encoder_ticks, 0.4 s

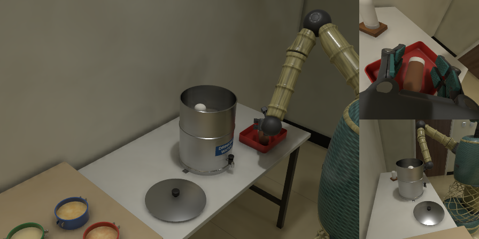R joints 124 23 34 136 -116 -97 -17, 592 -258 98, 49 -71 -50, -82 -57 0, 70. Torso joints 465. Camera -131 1209 1093, 56 -65 -52, -76 -65 1
3463,2309,2438,3594,730,947,1857,70,465

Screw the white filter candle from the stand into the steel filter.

3531,2431,2489,3489,833,1104,1606,74,465
